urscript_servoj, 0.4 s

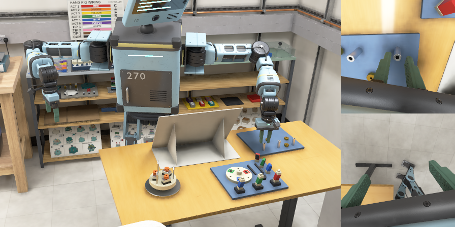R joints 99 92 -91 129 -94 87 91, 304 -431 225, 0 -1 -100, -81 -58 1, 110. L joints 90 105 -112 103 -95 55 5, 212 618 74, 0 0 -100, 11 -99 0, 27. Torso joints 494. Base. Camera 1931 187 1074, -89 -3 -45, -4 100 2
servoj([1.7268, 1.6143, -1.5805, 2.2470, -1.6321, 1.5110, 1.5833]) # right
rq_move(0) # right
servoj([1.5724, 1.8404, -1.9604, 1.7961, -1.6603, 0.9589, 0.0847]) # left
rq_move(193) # left
set_torso([0.494])
set_base([0.000, 0.000, 0.0000])

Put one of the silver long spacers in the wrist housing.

servoj([1.5484, 1.7973, -2.0054, 1.7584, -1.6566, 0.8875, 0.0923]) # left
